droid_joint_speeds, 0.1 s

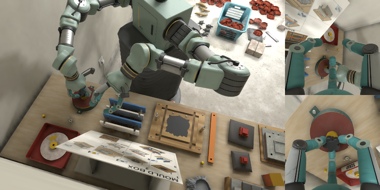R joints 106 -8 -115 56 -88 94 147, 558 80 74, -2 0 -100, 48 88 -1, 30, tips 0 -23 145, 21 10 145, -21 10 145. L joints 141 60 -123 130 84 -75 -83, 536 293 271, 82 0 -57, 57 0 82, 52, tips 0 34 147, 30 -17 147, -29 -17 147. Torso joints 245. Base. Camera 595 621 856, -31 -39 -86, -81 58 3

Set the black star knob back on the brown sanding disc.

[0.01, -0.01, -0.01, -0.05, 0.01, 0.04, -0.03, 0.89, 0.000, 0.000, 0.000, 0.000, 0.000, 0.000, 0.000, 0.000, 0.000, 0.00, 0.00, 0.00, 0.00, 0.00, 0.00, 0.00, 0.63, 0.000, 0.000, 0.000, 0.000, 0.000, 0.000, 0.000, 0.000, 0.000, 0.000, 0.000, 0.000, 0.00]
